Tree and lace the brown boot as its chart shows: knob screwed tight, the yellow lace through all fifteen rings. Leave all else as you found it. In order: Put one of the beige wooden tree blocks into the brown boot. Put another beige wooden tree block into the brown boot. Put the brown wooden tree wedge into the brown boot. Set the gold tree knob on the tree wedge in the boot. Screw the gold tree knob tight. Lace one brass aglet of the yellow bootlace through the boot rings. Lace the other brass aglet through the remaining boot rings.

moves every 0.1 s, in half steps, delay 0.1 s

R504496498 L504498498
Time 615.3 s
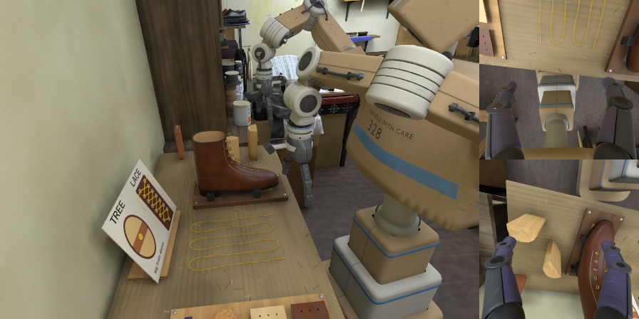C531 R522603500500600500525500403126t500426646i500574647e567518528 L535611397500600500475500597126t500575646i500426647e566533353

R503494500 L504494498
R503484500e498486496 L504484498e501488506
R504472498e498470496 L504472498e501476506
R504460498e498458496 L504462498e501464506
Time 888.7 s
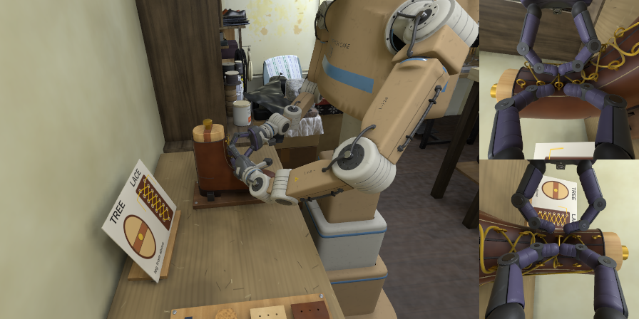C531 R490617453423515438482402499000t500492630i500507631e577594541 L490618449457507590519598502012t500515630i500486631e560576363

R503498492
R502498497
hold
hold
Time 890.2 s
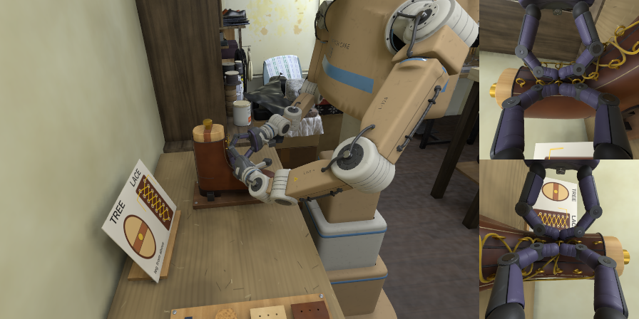C531 R490618452423515438481402499000t500492630i500507631e577594539 L489618449457507590519598502000t500507631i500493632e560576363

Lt500495495i500510492
Rt500505496i500490493 Lt500492494i500513490
Rt500498499i500501497 Lt500491494i500514490
Rt500492501i500508500
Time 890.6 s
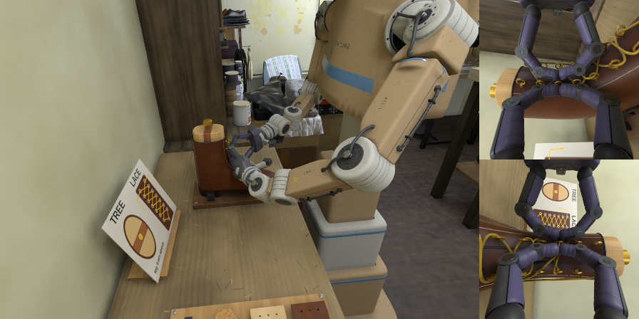C531 R490618452423515438481402499000t500492630i500507631e577594539 L489618449457507590519598502000t500508630i500494631e560576363

Rt500491501i500510500
Rt500493501
Ri500504501
Ri500501500
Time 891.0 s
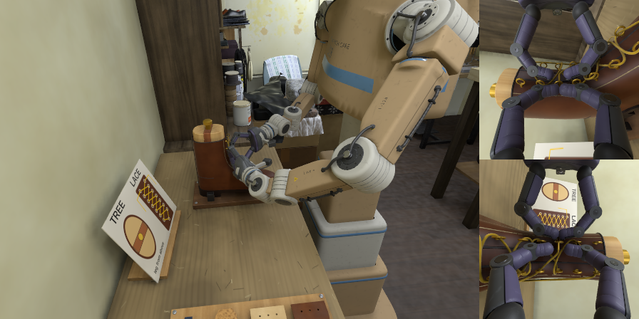C531 R490617452423515438481402499015t500484630i500515631e577594539 L489618449457507590519598502000t500508630i500494631e560576363

R504496501 L501496498
R514494498t500501500e498500506 L499498487
R525492496498498499500e505500506 L496498475498500499500
R532492493e515502503 L498498464497492493500
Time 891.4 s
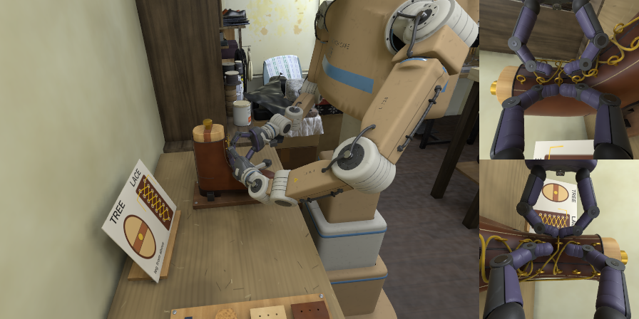C531 R491617451423515437481402499015t500484630i500515631e577594540 L489618447457507590520598502000t500508630i500494631e560576363

R535492488497496500500 L502498457495480487500
R533488475494484501500 L512496449492468477500e541486443
R528488458492472501500 L520492445489456470500e550482437
R522488449489464502500 L531490451489452467500
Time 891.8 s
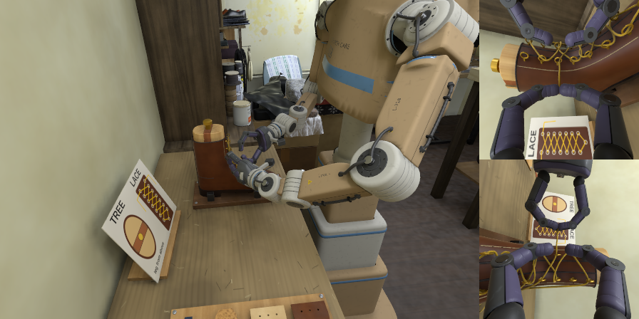C531 R498615446429513431481402501015t500484630i500515631e579594541 L489618437443518580532595502000t500508630i500494631e566573354

R520488448486460502500 L539484456489452467500t500490494i500515490
R519490450484458501500 L545480461488454469500
R520490448486458499500 L549476466489458470500i500516489
R519488447487458501500 L551474467490464473500
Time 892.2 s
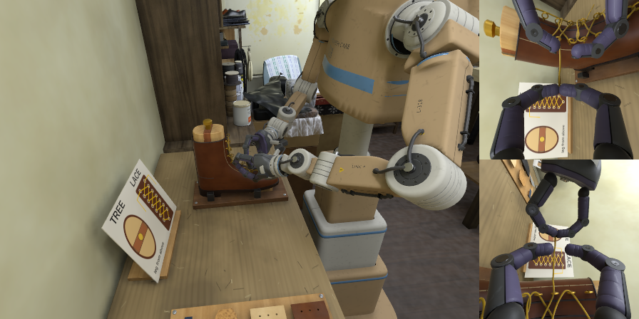C531 R503613434452504412482402506015t500484630i500515631e569592541 L497615426426540554553585509000t500508630i500493631e577570343

R519488447487460501500 L548472468491470479500
R512490452490466500500 L537480470495482489500
R506492460493474500500 L524488473500494497500
R498494472494484501500 L513494482
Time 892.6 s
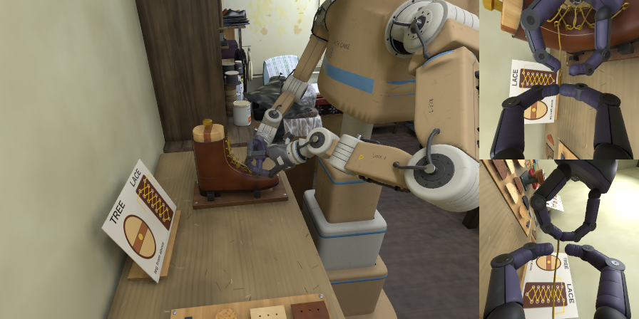C531 R506611422477496403480402509015t500484630i500515631e556588533 L506611418424552538561578515000t500508630i500493631e583568339

R494496484
R496496495
hold
hold
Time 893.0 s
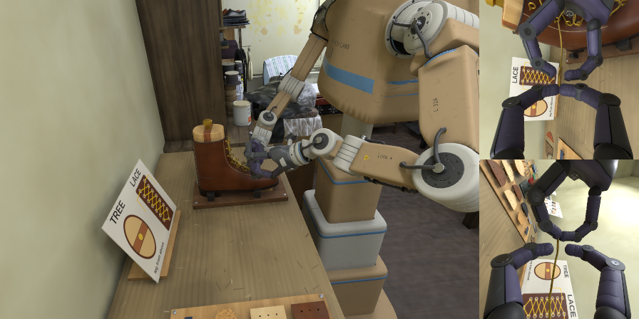C531 R506611419481494402480403510015t500484630i500515631e551585527 L506611417424552538561578516000t500508630i500493631e585566338

hold
R500498500t500505500i500495500
R500500500
Ri500495500
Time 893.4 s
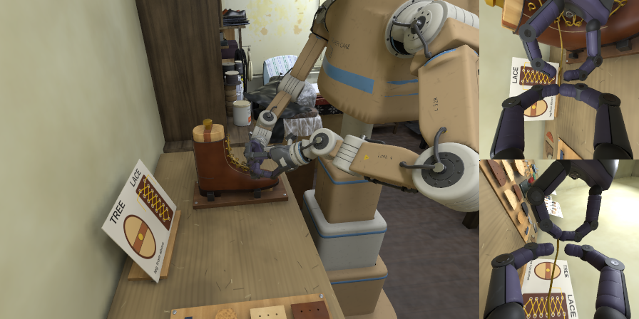C531 R505611419481494402480403510011t500486630i500514631e551585527 L506611417424552538561578516000t500508630i500493631e585566338

R502498501t500504500i500495500
Ri500495500
Rt500503500i500495500
Rt500504500i500495500
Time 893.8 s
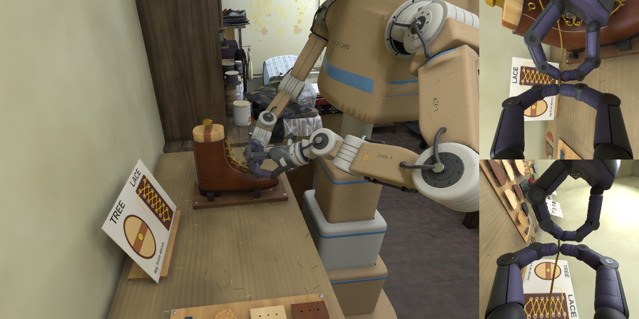C531 R505612418481494402480403510000t500491630i500508631e551585526 L506611417424552538561578516000t500508630i500493631e585566338

Rt500500499i500499500
Rt500503498i500495497
Rt500505496i500491494
Rt500506496i500490494
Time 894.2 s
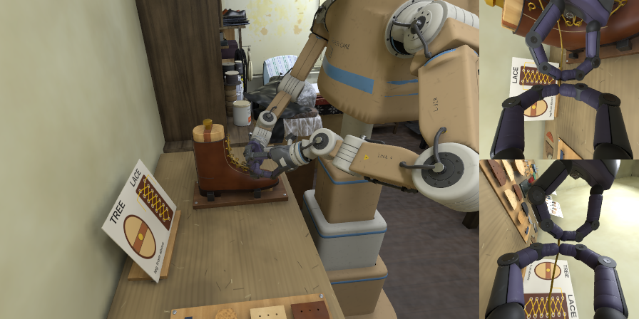C531 R505612418481494402480403510000t500492630i500507631e551585526 L506611417424552538561578516000t500508630i500493631e585566338

R503496502
hold
Rt500505497i500492495
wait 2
Lt500495497i500509495
Lt500499500i500501500
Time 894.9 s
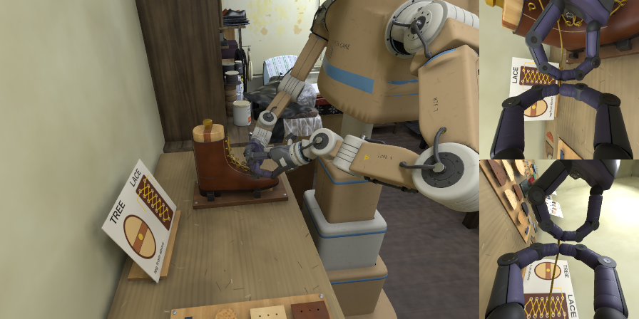C531 R505612418481494402480403510000t500492630i500507631e551585526 L506611417424552538561578516000t500508630i500493631e585566338

Lt500502500i500498500
Lt500505500i500495500
Lt500508500i500491499
R502498504 Lt500505500i500493500
